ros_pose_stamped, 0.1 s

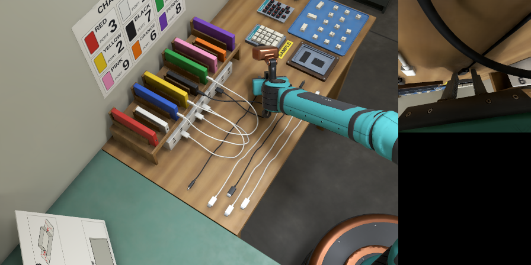R 693 -344 17, 42 -63 -65, 83 56 0, 30. Camera 380 472 1199, 30 -39 -87, -86 -51 -6
pose: {position: {x: 0.6930, y: -0.3437, z: 0.0168}, orientation: {x: 0.428, y: 0.803, z: -0.194, w: 0.368}}
gripper: {position: 0.0299}

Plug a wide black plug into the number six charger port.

pose: {position: {x: 0.6931, y: -0.3435, z: 0.0159}, orientation: {x: 0.428, y: 0.803, z: -0.194, w: 0.367}}
